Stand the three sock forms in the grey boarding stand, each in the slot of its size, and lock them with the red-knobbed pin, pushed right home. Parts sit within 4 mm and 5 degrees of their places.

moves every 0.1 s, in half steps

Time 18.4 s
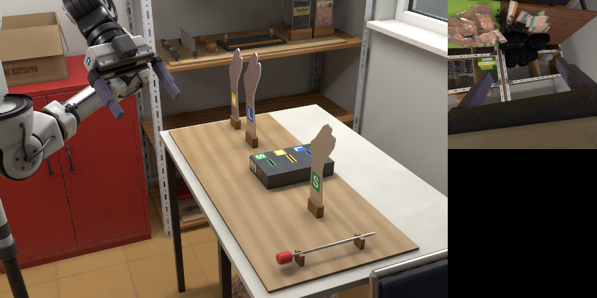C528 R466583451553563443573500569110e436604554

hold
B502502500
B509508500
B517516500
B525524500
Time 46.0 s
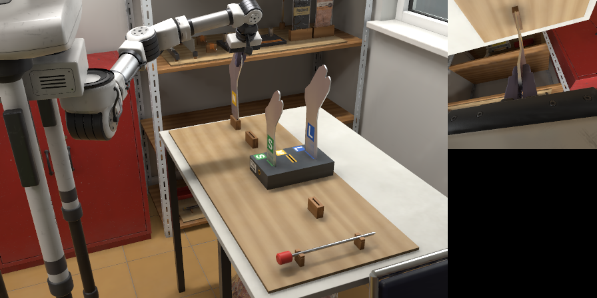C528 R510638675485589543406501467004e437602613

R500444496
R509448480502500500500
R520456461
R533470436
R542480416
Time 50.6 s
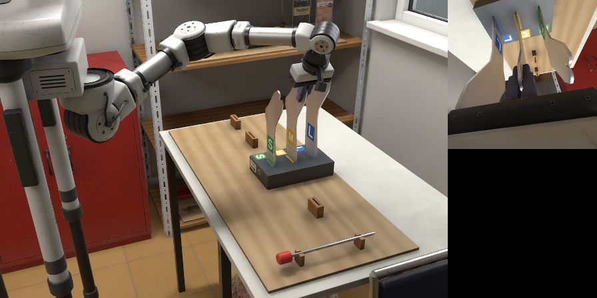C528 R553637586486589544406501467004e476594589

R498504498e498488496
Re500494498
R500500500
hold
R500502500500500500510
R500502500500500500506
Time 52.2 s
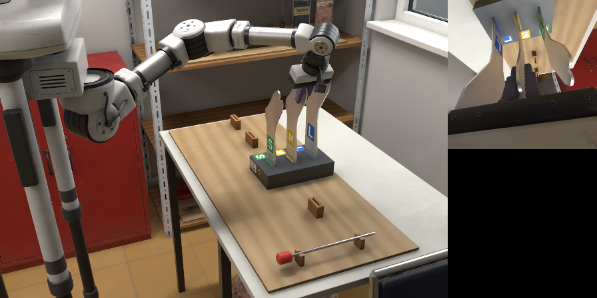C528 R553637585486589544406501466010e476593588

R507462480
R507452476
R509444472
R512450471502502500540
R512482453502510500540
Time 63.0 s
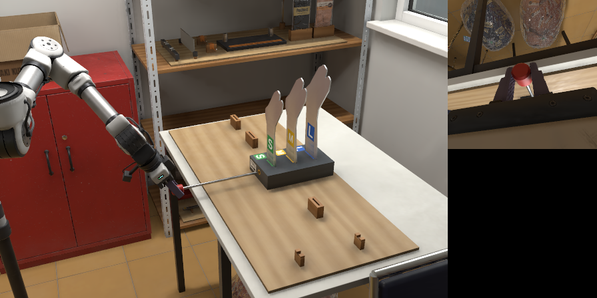C528 R463700563550585518466500594027e369604594

R520502509
R522500509
R526498509
R535500514
R547502518
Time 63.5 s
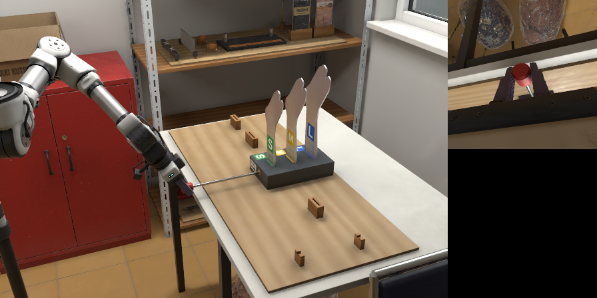C528 R471701566550585518466500594027e374604594

R557502525
R563502525
R567502525
R569502528
R571500528
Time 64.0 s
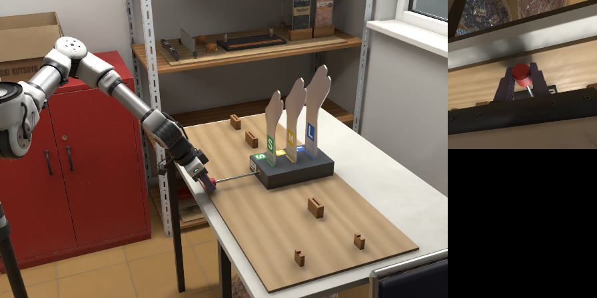C528 R488701572550585517466500594027e387604593

R573502530502500500500
R573504528
R573504528
R573506530
R571506530
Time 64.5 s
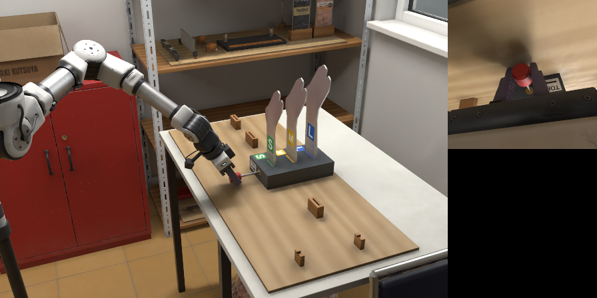C528 R508700579549585517466500594027e401606589

R565508525
R557508523
R541508518
R527510511
R522510509
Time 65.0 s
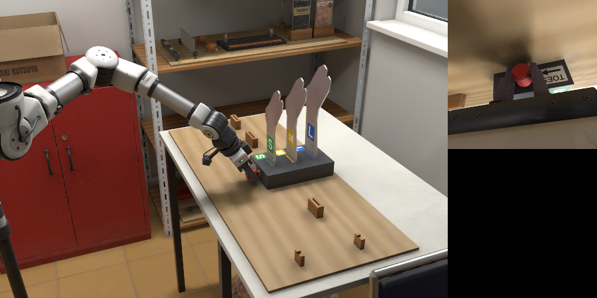C528 R519700583550585518466500594027e410610586

R518510509
R512510507500500500500
hold
hold
R502502500
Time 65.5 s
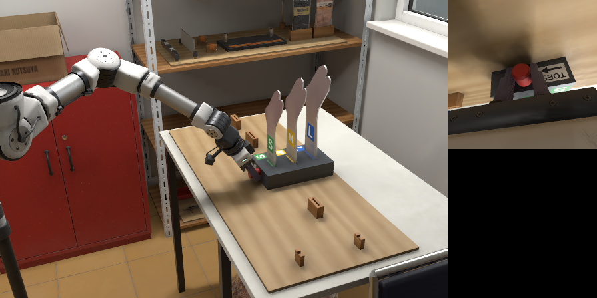C528 R521700584550585518466500594027e412610585

hold
hold
hold
R500500500
hold
hold
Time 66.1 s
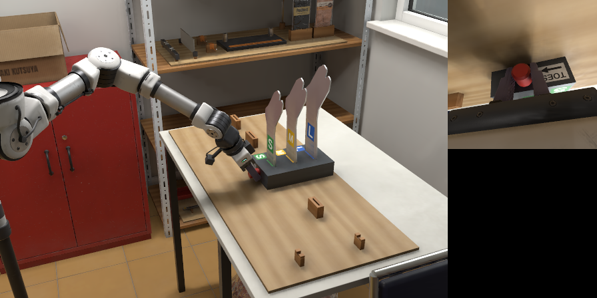C528 R521700584549585518466500594027e412610585

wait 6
R500500500500500500523
hold
hold
hold
hold
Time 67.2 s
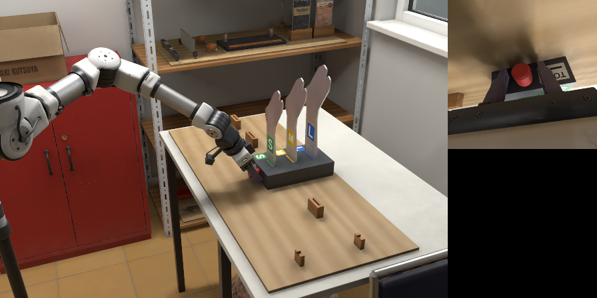C528 R521700584550585518466500594050e412610585

hold
R496496500
R488488497
R474470493
R459446488
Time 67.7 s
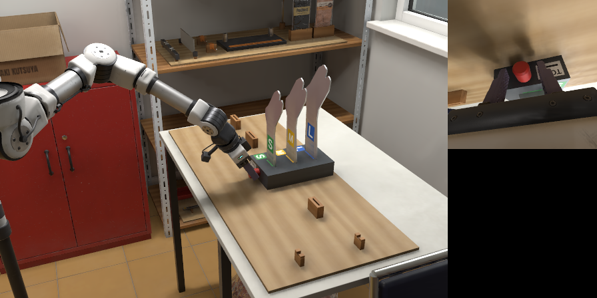C528 R517695583550585518466500594050e409607586

R449430481
R445426479e441448509
R451432481e439470513
R461448486e451486512
R474466491e468496508
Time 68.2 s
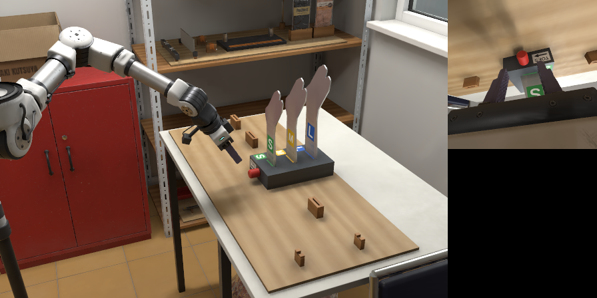C528 R504678578550585518466500594050e395596589

R490484495e486502505
hold
hold
hold
hold
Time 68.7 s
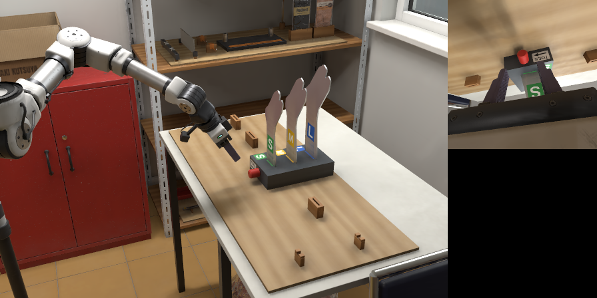C528 R504677578549585518466500594050e393596589

hold
hold
hold
hold
hold
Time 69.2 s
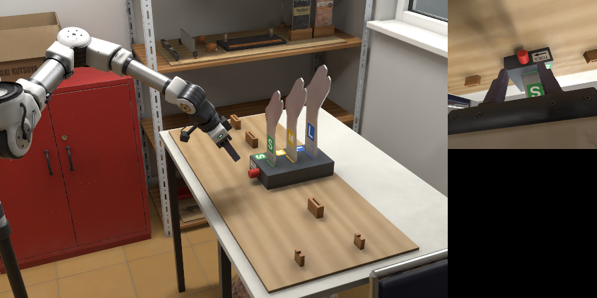C528 R504677578549585518466500594050e393596589

done
